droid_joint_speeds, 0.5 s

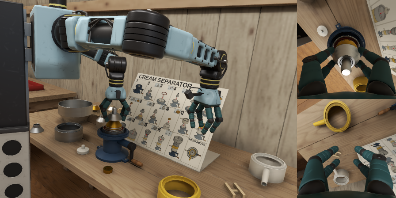R joints 97 77 -105 99 91 -81 -69, 451 -416 230, 0 1 -100, 0 100 1, 37, tips 19 -26 132, 19 27 131, -19 26 131, -19 -25 131. L joints 69 1 -94 108 -112 92 101, 264 -88 173, 0 0 -100, 99 -12 0, 53, tips 19 34 131, 19 -35 131, -19 -36 131, -19 35 131. Torso joints 745. Base. Camera -76 -939 473, 49 84 -22, 87 -49 9

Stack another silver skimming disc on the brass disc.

[0.00, 0.00, 0.00, 0.00, 0.00, 0.00, 0.00, 0.67, 0.000, 0.000, 0.000, 0.000, 0.000, 0.000, 0.000, 0.000, 0.000, 0.000, 0.000, 0.000, -0.06, 0.01, -0.09, -0.06, -0.08, -0.09, -0.03, 0.66, 0.000, 0.000, 0.000, 0.002, 0.002, 0.000, 0.002, 0.001, 0.000, 0.002, 0.001, 0.000, 0.000, 0.000, 0.000, 0.000]
